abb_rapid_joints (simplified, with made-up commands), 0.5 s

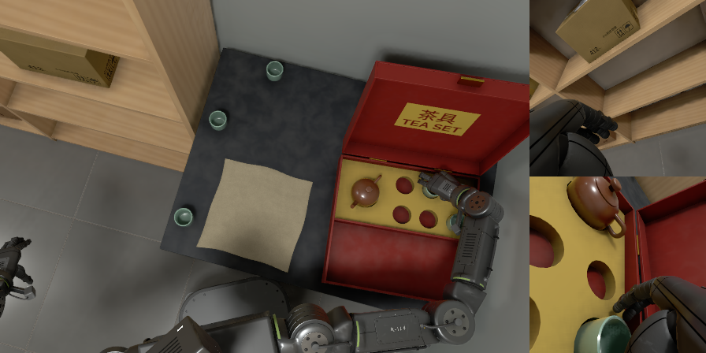R joints 113 106 -117 70 121 -62 -89, 345 -665 49, 17 -22 -96, 78 63 0, 66, tips 12 0 104, 20 79 106, 5 79 105, -8 34 54, -18 33 48. L joints -58 69 75 129 79 -74 19, 368 427 159, 0 0 -100, -100 0 0, 81, tips 13 10 103, 18 -89 104, 3 -90 105, -11 -90 102, -24 -88 86. Torso joints 632. Base. Camera 193 -135 1293, 22 -5 -97, -21 -98 0
T_ROB_R: MoveAbsJ [112.9,105.6,-116.9,70.4,120.9,-61.7,-88.7], v10, fine, tool0;
T_ROB_R: g_MoveTo 66.4;
T_ROB_R: Set_thumb [12.0,-0.3,104.4];
T_ROB_R: Set_index [19.9,78.5,105.5];
T_ROB_R: Set_middle [5.0,78.8,105.3];
T_ROB_R: Set_ring [-8.1,33.7,53.7];
T_ROB_R: Set_little [-17.7,32.7,48.1];
T_ROB_L: MoveAbsJ [-57.8,68.7,75.1,129.3,78.9,-74.0,19.4], v10, fine, tool0;
T_ROB_L: g_MoveTo 80.6;
T_ROB_L: Set_thumb [12.6,10.4,103.3];
T_ROB_L: Set_index [17.7,-89.1,104.2];
T_ROB_L: Set_middle [3.3,-89.6,105.2];
T_ROB_L: Set_ring [-10.5,-90.1,102.1];
T_ROB_L: Set_little [-23.7,-87.9,85.7];
Set_torso [632.5];
Set_base [0.0,0.0,0.0];

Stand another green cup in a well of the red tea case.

T_ROB_R: MoveAbsJ [112.1,109.0,-104.5,86.2,111.8,-70.0,-75.4], v150, fine, tool0;
T_ROB_R: g_MoveTo 66.7;
T_ROB_R: Set_thumb [12.0,-0.2,104.4];
T_ROB_R: Set_index [19.8,79.0,105.4];
T_ROB_R: Set_middle [5.0,78.9,105.1];
T_ROB_R: Set_ring [-8.0,33.7,54.6];
T_ROB_R: Set_little [-17.7,32.7,49.9];
Set_base [0.0,0.1,0.0];
